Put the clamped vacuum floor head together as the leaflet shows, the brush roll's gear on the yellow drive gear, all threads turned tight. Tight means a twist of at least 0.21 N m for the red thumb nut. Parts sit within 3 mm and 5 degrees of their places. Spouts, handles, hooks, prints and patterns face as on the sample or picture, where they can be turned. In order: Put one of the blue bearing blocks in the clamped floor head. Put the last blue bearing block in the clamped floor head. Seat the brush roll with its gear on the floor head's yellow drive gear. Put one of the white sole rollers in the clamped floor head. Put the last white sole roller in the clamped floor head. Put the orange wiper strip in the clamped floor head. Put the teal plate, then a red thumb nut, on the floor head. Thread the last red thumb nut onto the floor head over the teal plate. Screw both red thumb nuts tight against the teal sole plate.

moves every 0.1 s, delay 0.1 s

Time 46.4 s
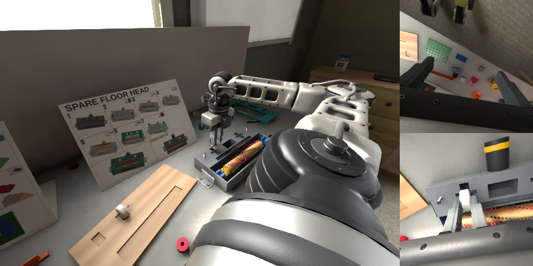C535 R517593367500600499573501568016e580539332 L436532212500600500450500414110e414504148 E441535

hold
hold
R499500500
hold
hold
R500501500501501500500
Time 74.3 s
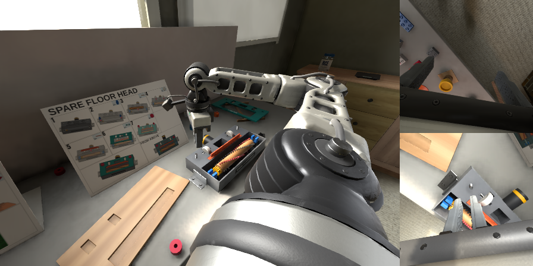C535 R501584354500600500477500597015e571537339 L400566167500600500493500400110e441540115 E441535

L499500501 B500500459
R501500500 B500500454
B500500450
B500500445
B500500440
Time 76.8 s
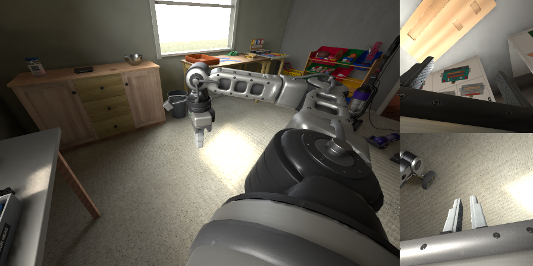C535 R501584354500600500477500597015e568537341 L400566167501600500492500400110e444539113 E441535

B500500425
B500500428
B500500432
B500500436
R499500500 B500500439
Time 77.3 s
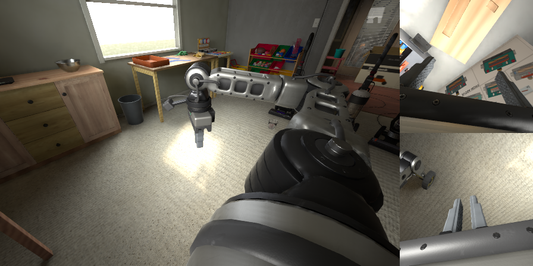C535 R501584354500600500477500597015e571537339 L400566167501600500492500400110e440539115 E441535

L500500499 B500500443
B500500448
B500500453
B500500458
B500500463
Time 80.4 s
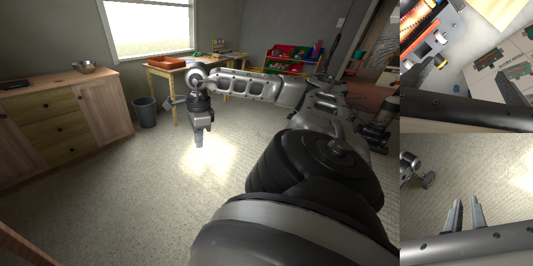C535 R502584354500600500477500597015e572537339 L400566168500600500492500400110e440540115 E441535

E566497
E594496
E619494
E641493
E658492
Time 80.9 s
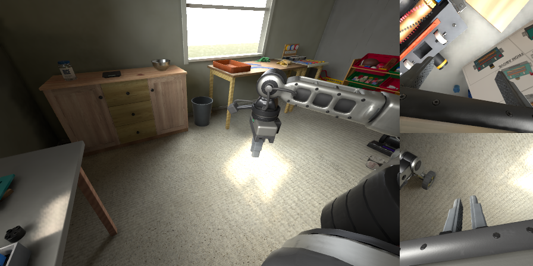C534 R554585343500600500520500598015e611538300 L384567216500600500451500413110e398540151 E465533

E670492
E676491
E677491
E671491
E660492
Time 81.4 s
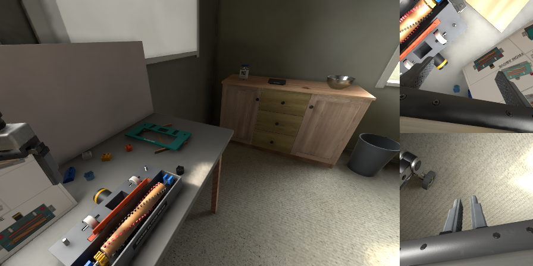C531 R625585258500600500589500545015e626539187 L420567314500600500401500485110e378541263 E518531

E644493
E622494
E597495
E568496
E539498
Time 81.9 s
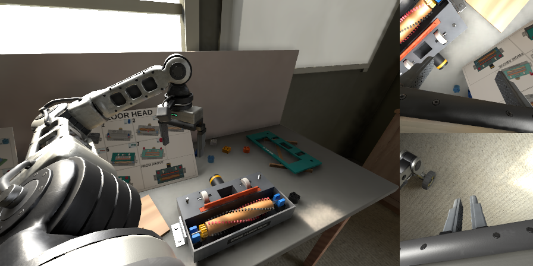C529 R614586169500600500597500474015e567539115 L498568348500600500416500555110e433542337 E559529

hold
hold
hold
hold
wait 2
L495497502500498500500
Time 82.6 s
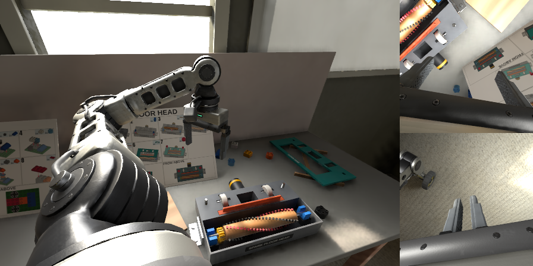C529 R610586163500600500595500468015e560539111 L506568348500600500420500560110e440542342 E563529

L488494505500495500460
L481491507500493500460e487499492
L476488509500491500460e481491488
L473486510500490500500e478487485
Re500498499 L466483514500487500500e475483479
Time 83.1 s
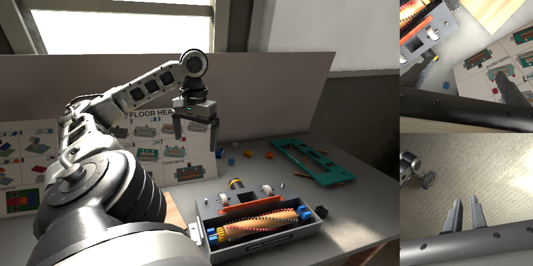C529 R610586163500600500595500468015e560540111 L497564351500600500413500550110e435541338 E563529

Re500499499 L458479517500484500460e472479474
L454477518500483500466e474477472
L453476518501483500500e478476472
L453477518500483500500e481476472
L452479517500484500500e484471470
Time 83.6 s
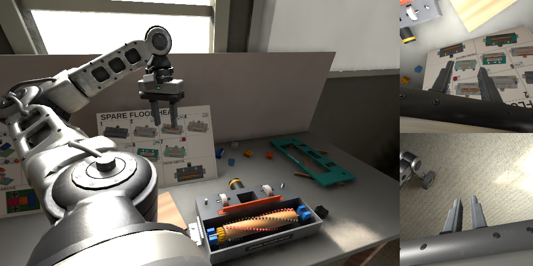C529 R610586163500600500595500468015e560540111 L474552360500600500403500523043e421531325 E563529

L451482516501485501500e487467468
L450484515502487501500e490465466
L448487514503490500500e493473470
L446490513504492500500e493488477
L446494511504494501500
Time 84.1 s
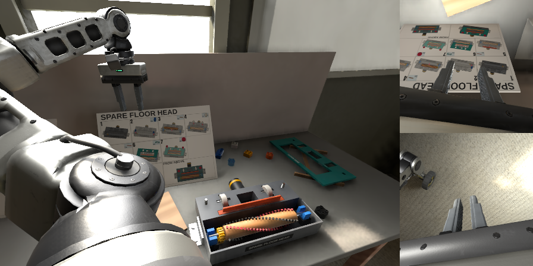C529 R610586163500600500595500468015e560540111 L447544368500600502400500499043e415514308 E563529

L446498509504495501500
L446501508505497501500
L445502508505498501500
L446503508505498501500
L448505509505498501500
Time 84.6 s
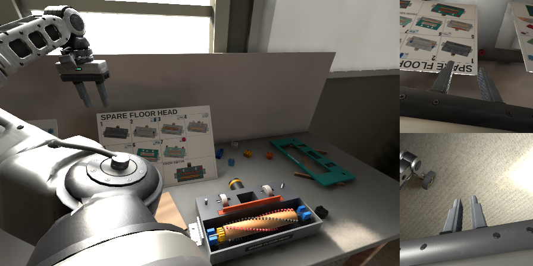C529 R610587163500600500595500468015e560540111 L418543372499599510400500492043e412516301 E563529

L454511512504499500500
L462518515503499500500
L473524518502500501500
L483527519
L491526518501500501500
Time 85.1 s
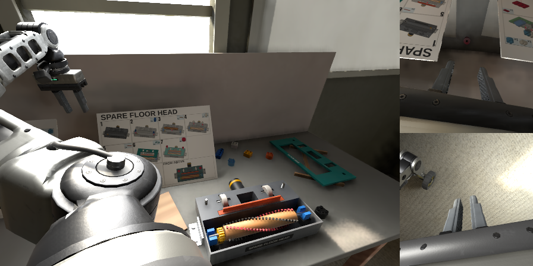C529 R610587163500600500595500468015e560540111 L398551379499599516400500491043e411521303 E563529

L494523515
L496517511
L498511507500500500500
L500505503
hold
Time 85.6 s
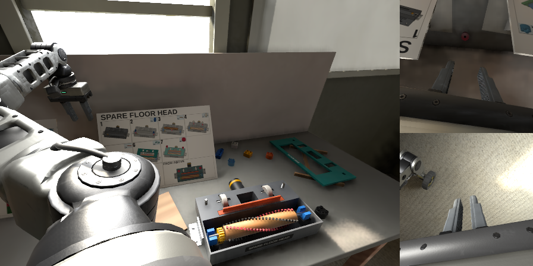C529 R610586163500600500595500468015e560540111 L395561385498599516400500491043e412525308 E563529

hold
hold
L499506502
L497514504
L496525505
L496532505
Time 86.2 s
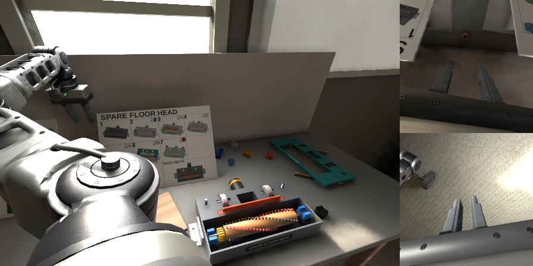C529 R610587163500600500595500468015e560540111 L395564386498599517400500491043e412527309 E563529

L497535504
L498536503
L499536501
L500536500
L502534501
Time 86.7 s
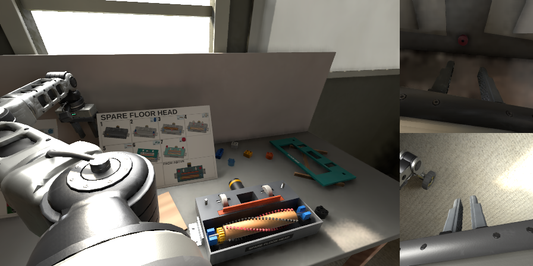C529 R610587163500600500595500468015e560540111 L393582388498599516400500491043e412535309 E563529

L505533501
L508532502
L508530502
L507528502
L505525501
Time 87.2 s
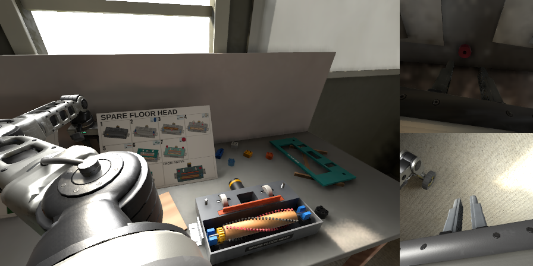C529 R610587163500600500595500468015e560540111 L396600389498599517400500491043e412543309 E563529

L502519501
L500512501
L500506500
hold
hold
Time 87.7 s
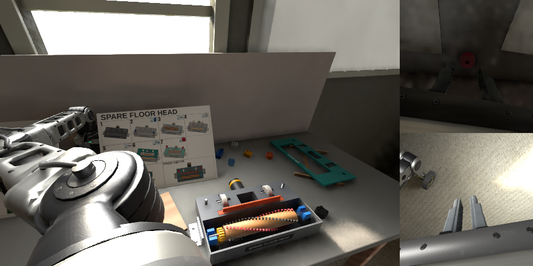C529 R610587163500600500595500468015e560540111 L397609389498599517400500491043e412547310 E563529

hold
L499504500
L499509501
L499514502
L499516502
L500513501
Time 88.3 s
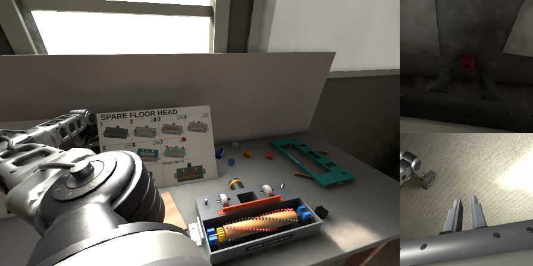C529 R610587163500600500595500468015e560540111 L397612390498599517400500490043e413549311 E563529

L500508500
hold
hold
L500500500500499500460
L500500500500499500460
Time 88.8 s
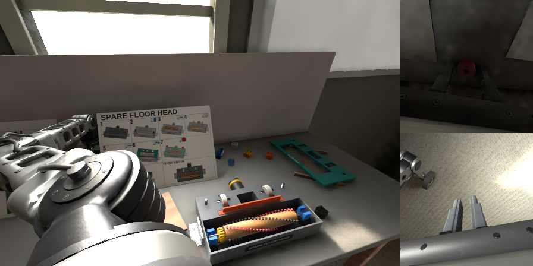C529 R610587163500600500595500468015e560540111 L397616390498599517400500490043e414550311 E563529

L500500500500500500466
hold
hold
hold
L500493500
L500485499
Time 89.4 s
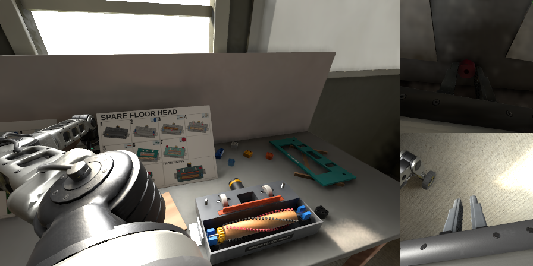C529 R610587163500600500595500468015e560540111 L397616390498599517401500490028e414550311 E563529

L501476498
L500469498
L497465498
L494465497
L492465497
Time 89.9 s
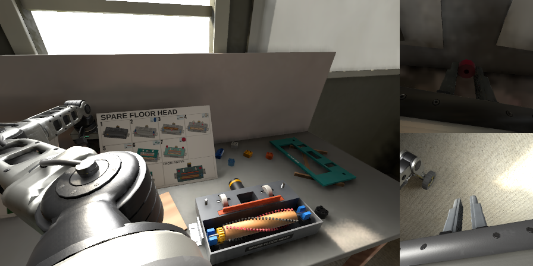C529 R610587163500600500595500468015e560540111 L396601389498599517401500490028e412544309 E563529

L492464498
L494463499
L497462499
L500462499
L501462499
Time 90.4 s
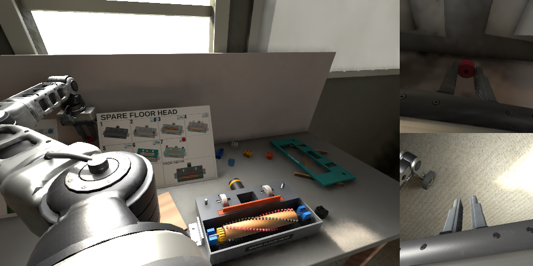C529 R610587163500600500595500468015e560540111 L393581388498599517401500490028e411536309 E563529

L502461497
L504461494
L508461489e499480492
L512462485e498480487
L518465478
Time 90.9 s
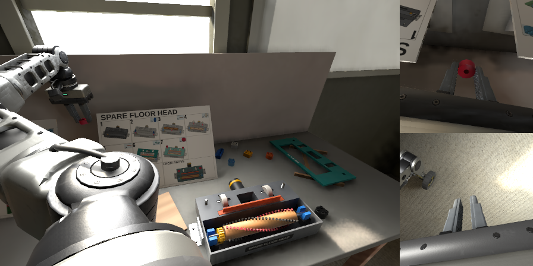C529 R610587163500600500595500468015e560540111 L397558383498599517401500490028e412524306 E563529

L525470474500501500500
L535479474500503499500
L545489478500504499500
L552500484499506499500
L555507488499508499500
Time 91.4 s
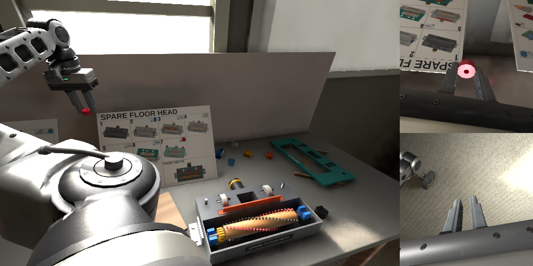C529 R610586163500600500595500468015e560540111 L414548372498598517400499494028e409521297 E563529

L557510490499508499500
L557510490500508499500
L557510490500508499500
L557511490500509499500
L556513488500510500500
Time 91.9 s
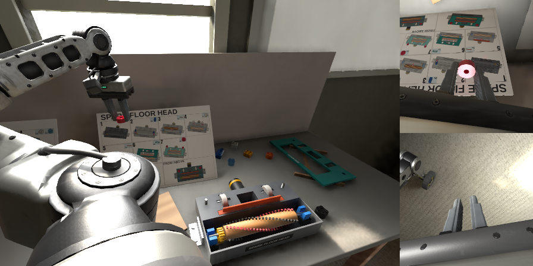C529 R610586163500600500595500468015e560540111 L443553367501599517400500509028e409523297 E563529

L555514486500511500500
L554515484499512499500
L553516484499512499500
L551518482499513499500
L551519481500514499500
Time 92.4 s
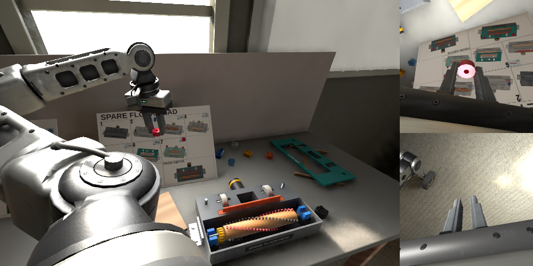C529 R610586163500600500595500468015e560540111 L472561359504599515404500529028e412523307 E563529

L550520479500515500500
L549520479500515500500
L549520479500515499500
L549520479500515499500e530512539
L547519479500514500500
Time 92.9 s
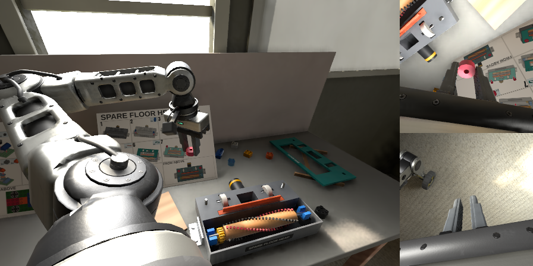C529 R610586163500600500595500468015e560540111 L498572348509599514416500554028e422524324 E563529

L544518481500513499500
L536515484500511499500
L528512488500509499500
L519508492500506500500
L512505495500503500500
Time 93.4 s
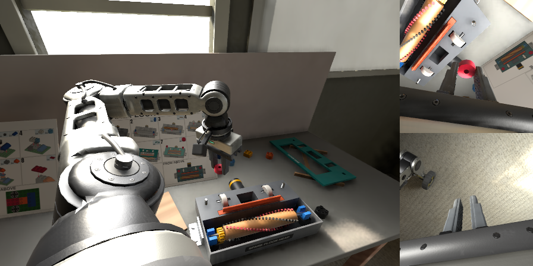C529 R610586163500600500595500468015e560540111 L518580340512599512429500570028e439531341 E563529

hold
L501500500
L500500500
hold
hold
B505500496
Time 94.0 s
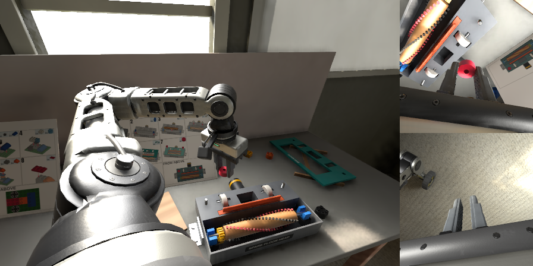C529 R610586163500600500595500468015e560540111 L520581339512599512430500571028e442533343 E563529

B514500489
B526500481
B536499474
L501500500500501500500 B546499468
R500501499 B553498463
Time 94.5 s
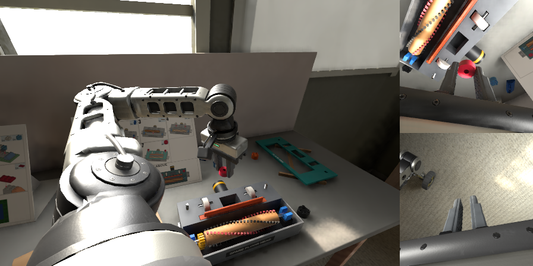C529 R610586163500600500595500468015e560540111 L520581339512599512430500572028e443533343 E563529

B560498458
L501500500 B564497454
B567497452
L501500500 B568497451
B568497451
